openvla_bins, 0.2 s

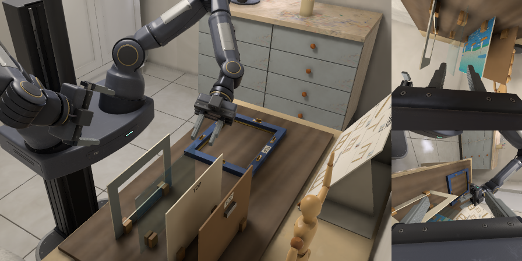R -219 -32 924, 44 7 89, 31 -95 -8, 110. L 19 20 1068, -37 82 -44, 93 31 -21, 40. Base. Camera 794, 1 -83 -56

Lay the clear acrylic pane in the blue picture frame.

132 128 131 139 132 120 255 129 136 126 103 148 135 92 128 128 128
